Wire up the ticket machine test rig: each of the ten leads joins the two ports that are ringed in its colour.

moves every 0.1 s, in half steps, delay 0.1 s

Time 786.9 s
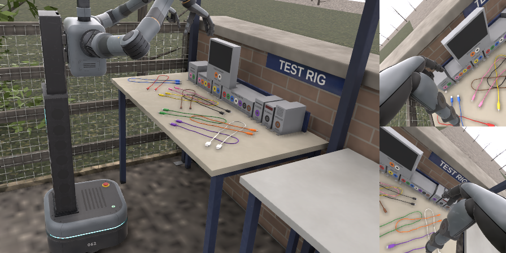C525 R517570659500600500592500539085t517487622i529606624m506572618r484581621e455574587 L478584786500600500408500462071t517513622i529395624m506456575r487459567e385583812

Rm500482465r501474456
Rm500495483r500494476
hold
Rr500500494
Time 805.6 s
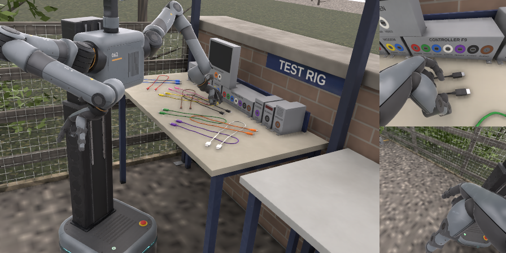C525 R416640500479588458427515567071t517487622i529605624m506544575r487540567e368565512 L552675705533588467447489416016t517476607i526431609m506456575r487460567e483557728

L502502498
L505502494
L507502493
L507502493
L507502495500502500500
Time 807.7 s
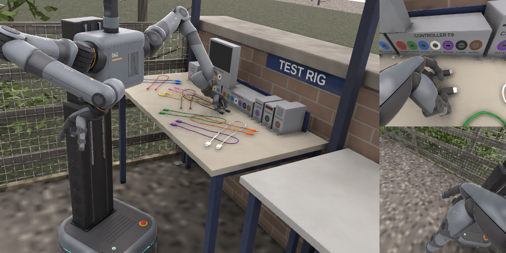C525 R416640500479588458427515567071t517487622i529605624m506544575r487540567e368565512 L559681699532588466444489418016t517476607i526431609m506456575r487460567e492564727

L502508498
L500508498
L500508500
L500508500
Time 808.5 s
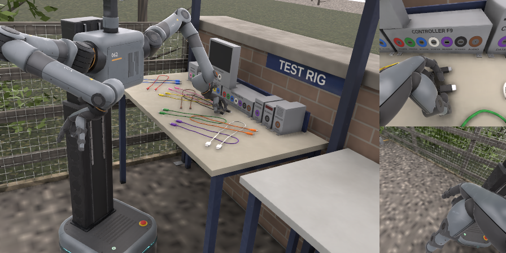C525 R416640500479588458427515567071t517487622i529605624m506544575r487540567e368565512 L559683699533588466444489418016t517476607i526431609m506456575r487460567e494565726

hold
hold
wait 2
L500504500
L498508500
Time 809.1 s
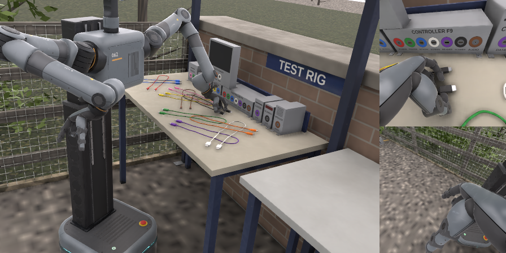C525 R416640500479588458427515567071t517487622i529605624m506544575r487540567e368565512 L559684699533588466444489418016t517476607i526431609m506456575r487460567e494565726

L498510500500500502500i500501500
L500498500
hold
Li500499500
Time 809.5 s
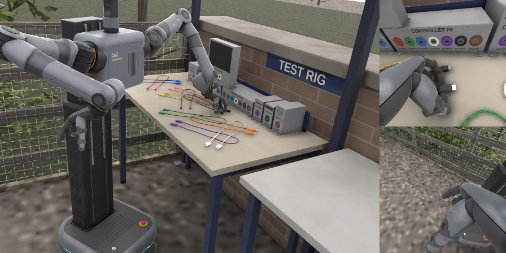C525 R416640500479588458427515567071t517487622i529605624m506544575r487540567e368565512 L559684699532588466444489418016t517476607i526432609m506456575r487460567e494565726

Li500499500
hold
hold
L500502502
L500506502
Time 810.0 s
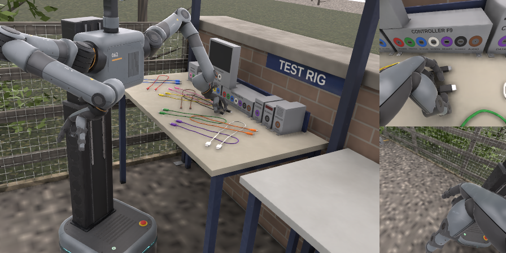C525 R416640500479588458427515567071t517487622i529605624m506544575r487540567e368565512 L559684699532588466444489418016t517476607i526431609m506456575r487460567e494565726

L500508502
L500508502
L500508500498500500500
L500508500
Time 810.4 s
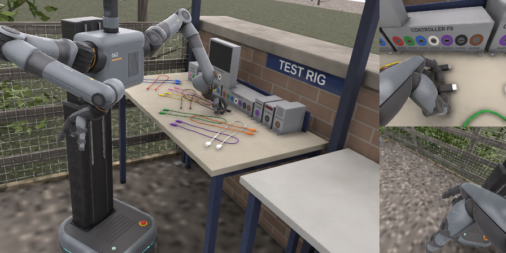C525 R416640500479588458427515567071t517487622i529605624m506544575r487540567e368565512 L559685699532588466444489418016t517476607i526431609m506456575r487460567e495566726

L500500500500500500500i500500501
hold
hold
hold
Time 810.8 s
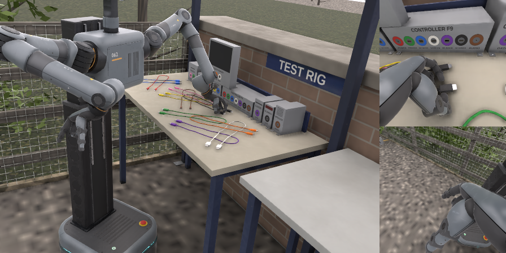C525 R416640500479588458427515567071t517487622i529605624m506544575r487540567e368565512 L559685699532588466444489418016t517476607i526432609m506456575r487460567e495566726

hold
hold
L500502500t500496500i500504500
L500504500t500495500i499505500
L498506500i499505500
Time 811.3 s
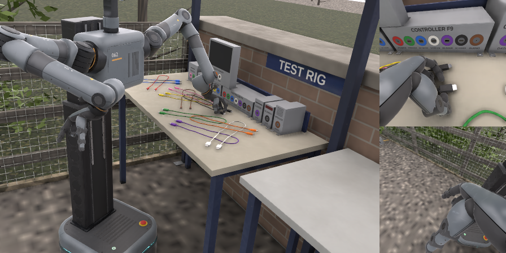C525 R416640500479588458427515567071t517487622i529605624m506544575r487540567e368565512 L559685699532588466444489418013t517474607i526434609m506456575r487460567e495566726

L498506500i499505500
L498508500t500498500i500505500
Li500505500
Lt500497500i500505500
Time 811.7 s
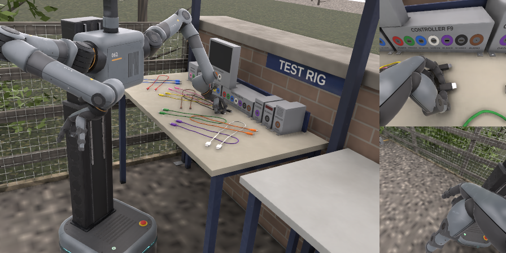C525 R416640500479588458427515567071t517487622i529605624m506544575r487540567e368565512 L559685699532588466444489418006t518471607i525440609m506456575r487460567e495566726

L500508500t500501500i500501500
Lt501493497i500507496m500500498r500500498
Lt502485494i499514492m500500497r500500497
L500498500t503479491i499518488m500500497r500500497
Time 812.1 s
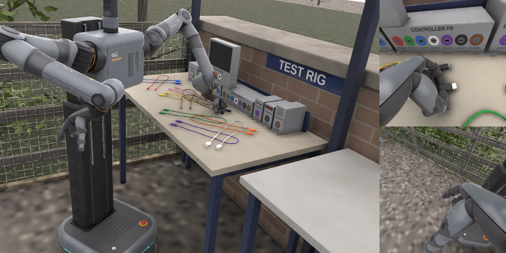C525 R416640500479588458427515567071t517487622i529605624m506544575r487540567e368565512 L559685699532588466444489418004t518470607i525442608m506456574r487460566e495566726

L498490498i499519488m500500497r500500497
L500480500i499518488m500500497r500500497
L500474500t502486493i499515491m500500497r500500497
L500474500t501490496i499511494m500500497r500500497
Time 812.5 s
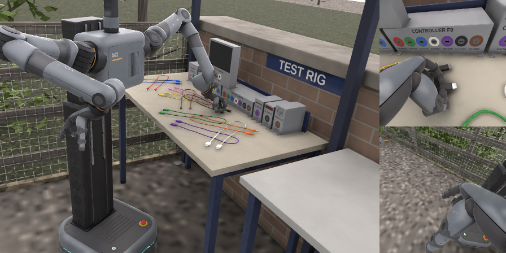C525 R416639500479588458427515567071t517487622i529605624m506544575r487540567e368565512 L559682699532588466444489418003t517469607i525442609m506456570r487460562e493564727

L500478500t501491496i499510494m500500497r500500497
L502482500m500500497
L502488498t502491496m500500497r500499497
hold
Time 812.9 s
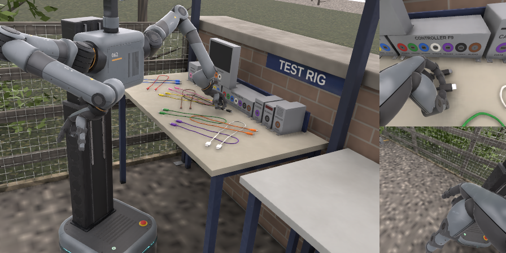C525 R416640500479588458427515567071t517487622i529605624m506544575r487540567e368565512 L559678699532588466444489418003t516469607i525442610m506456566r487460559e490562727

Lm500499498
Lr500499499
hold
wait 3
L494484497
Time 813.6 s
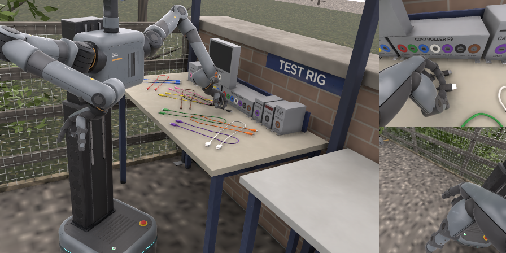C525 R416640500479588458427515567071t517487622i529605624m506544575r487540567e368565512 L559678699532588465444489418004t516469607i525442610m506455564r486458556e490562727

L491466491500496500500
L497450475500484500500
L504442460500470500500
L518450446502458500500t503488495i499513492r500499500
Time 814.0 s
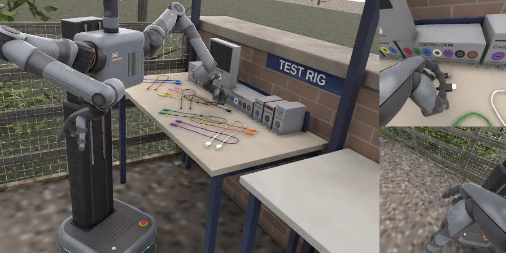C525 R416639500479588458427515567071t517487622i529605624m506544575r487540567e368565512 L558667695536588470454489412004t516469607i525442610m506455564r486458556e486559727

L531464435502454500500t504486493i499515490
L544476430502452500500t504483492i499517489
L548484429502450500500t504481490i499518487
L550490427502450500500t504479489i498520485
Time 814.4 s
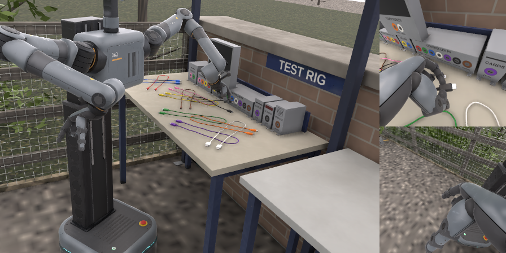C525 R416640500479588458427515567071t517487622i529605624m506544575r487540567e368565512 L566662682543589484484490402004t517469607i525442610m506455564r486457556e497565725

L552494429502452500500t504478488i498521484
L554498431502454500500e585554421
L556504432502452502500e576546410
L558510434502452500500e567552403
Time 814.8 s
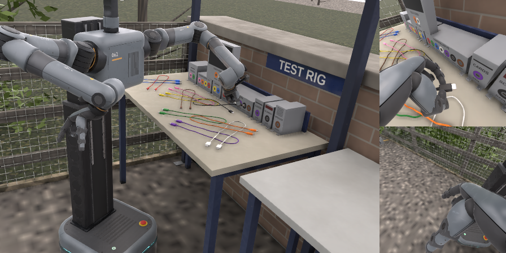C525 R416640500479588458427515567071t517487622i529605624m506544575r487540567e368565512 L579661666545589504526492404003t516468607i525442610m506455564r486457556e522581705

L559516438502454500500e555552399
L558526446500452500500
L559534454500454500500
L552542469500464500500
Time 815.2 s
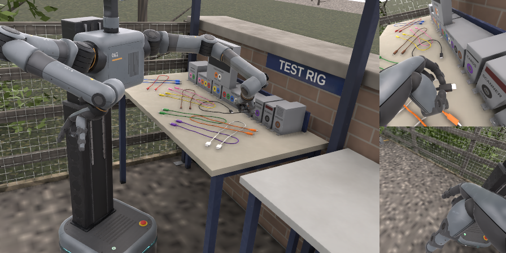C525 R416640500479588458427515567071t517487622i529605624m506544575r487540567e368565512 L590665655540590519555493417003t516468607i525442610m506455564r486457556e531590687

L542546486500474500500
L528538501500486498500
L517528508500496498500
L509516507t506480490i499520486
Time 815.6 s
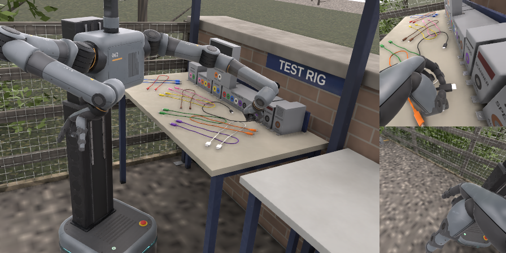C525 R416640500479588458427515567071t517487622i529605624m506544575r487540567e368565513 L598674652536590526568494427003t516468607i525442610m506455564r486457556e533599668

Lt504483492i499517489m500500499r500500499
Lt503488494i499513492m500500498
Lt503489495i499512493m500500499
L502500502
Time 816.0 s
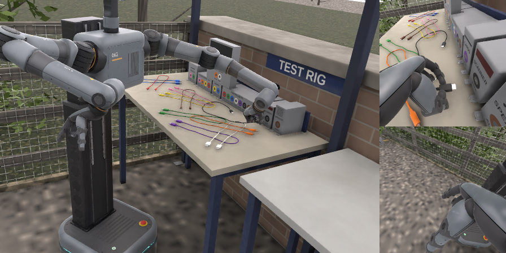C525 R416640500479588458427515567071t517487622i529605624m506544575r487540567e368565512 L599675653536590526568493427003t516468607i525442610m506455562r486457556e533601667

L509500509t503489496
L518498516
L520498516
L518500516502498500500t503490496i499511494m500500501r500500501
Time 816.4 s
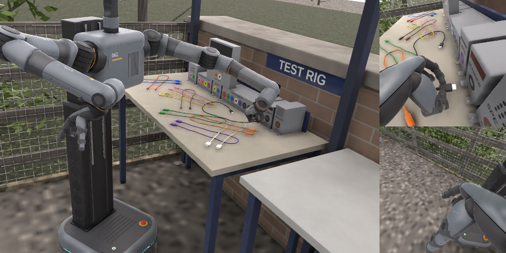C525 R416640500479588458427515567071t517487622i529605624m506544575r487540567e368565512 L601675655536590526568493427004t516468608i525442610m506455562r486457555e533601666

L516500516
L517498514502500498500
L517498512
L515500510
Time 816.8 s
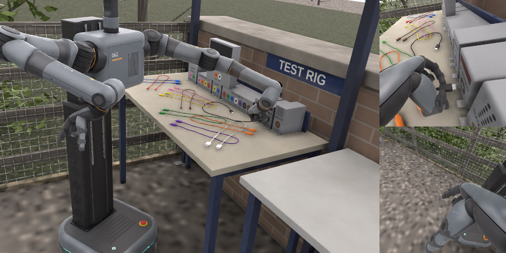C525 R416640500479588458427515567071t517487622i529605624m506544575r487540567e368565512 L606675659536589527569494428004t516469608i525442610m506455563r486457556e532602661

L511502507
L507504507
L503504506
L504504504
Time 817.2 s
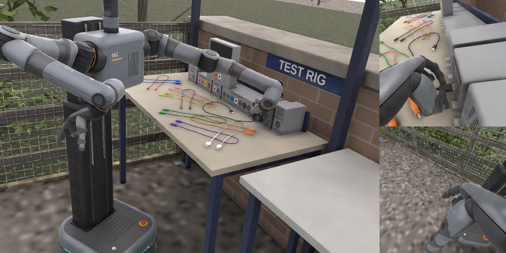C525 R416640500479588458427515567071t517487622i529605624m506544575r487540567e368565512 L607676660536589527569494428004t516469608i525442610m506455563r486457556e532603659

hold
L504500502t503489495i499512493
L504496502t502490496i499511494
L504494498
